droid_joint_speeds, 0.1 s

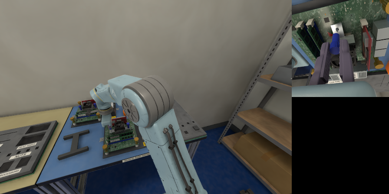R joints -33 22 -6 95 -18 74 96, 493 240 83, 0 0 -100, 100 0 0, 15. Torso joints 387. Camera 26 160 528, 82 -23 -53, -28 -96 0

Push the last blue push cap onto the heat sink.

[0.00, 0.04, 0.00, 0.04, 0.04, -0.10, 0.02, 1.00, -0.001]
